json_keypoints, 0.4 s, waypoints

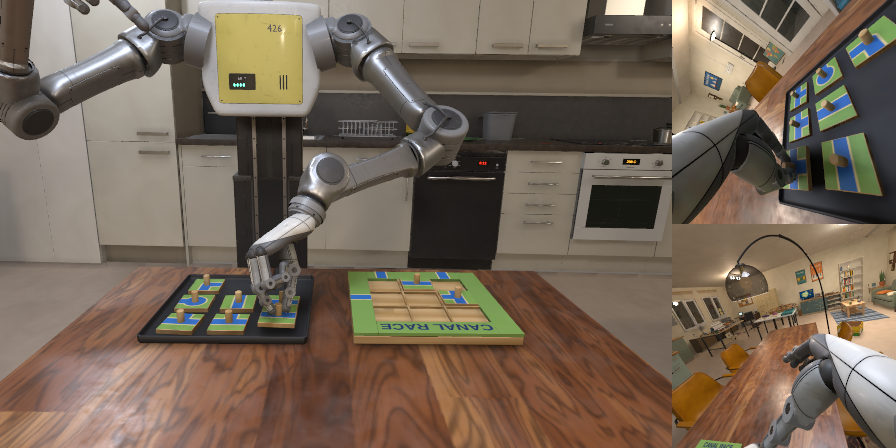R 594 -150 493, 22 75 -62, 98 -18 12, 104, tips 9 -10 133, 25 112 135, 7 113 135, -11 113 131. L 665 79 42, 36 12 -93, -46 89 -6, 0, tips 16 -38 134, 17 -60 135, 7 -47 76, -11 -44 68. Camera 1333 140 351, -97 5 -25, 5 100 1
{"right": {"points": [568.1, -240.3, 567.3, 534.0, -138.9, 485.1, 654.6, -161.2, 500.5], "thumb": [8.8, -9.9, 133.1], "index": [24.9, 112.2, 134.9], "middle": [6.5, 112.7, 135.3], "ring": [-11.4, 113.1, 131.4]}, "left": {"points": [622.1, 64.2, 152.8, 660.6, 87.9, 41.2, 669.8, 70.2, 42.4], "thumb": [16.4, -37.7, 134.1], "index": [17.5, -60.5, 135.2], "middle": [6.9, -47.3, 76.3], "ring": [-10.7, -43.8, 68.1]}}

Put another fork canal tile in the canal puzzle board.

{"right": {"points": [567.6, -240.1, 567.6, 533.6, -138.7, 485.2, 654.3, -161.0, 500.8]}, "left": {"points": [599.2, 132.0, 195.9, 634.8, 158.9, 84.1, 644.1, 141.2, 84.5], "thumb": [17.2, -49.3, 130.4], "index": [19.4, -48.8, 130.8], "middle": [6.9, -47.4, 71.6], "ring": [-10.7, -44.4, 63.1]}}
